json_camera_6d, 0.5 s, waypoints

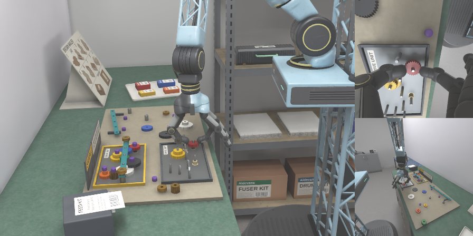R 54 80 1411, 7 93 37, 100 -7 -1, 25, tips 0 -27 158, 30 109 168, 0 21 160, -30 109 168. Base. Camera 639, -3 -93 -37
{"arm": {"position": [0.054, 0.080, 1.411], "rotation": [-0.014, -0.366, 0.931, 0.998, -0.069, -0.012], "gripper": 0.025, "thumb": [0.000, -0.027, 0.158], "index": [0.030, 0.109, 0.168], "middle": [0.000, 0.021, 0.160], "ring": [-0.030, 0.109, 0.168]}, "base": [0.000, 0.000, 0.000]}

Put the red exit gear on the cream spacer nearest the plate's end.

{"arm": {"position": [0.054, 0.080, 1.411], "rotation": [-0.014, -0.366, 0.931, 0.998, -0.069, -0.012], "gripper": 0.027, "thumb": [0.000, -0.028, 0.158], "index": [0.030, 0.109, 0.168], "middle": [0.000, 0.022, 0.160], "ring": [-0.030, 0.110, 0.168]}, "base": [0.000, 0.000, 0.000]}
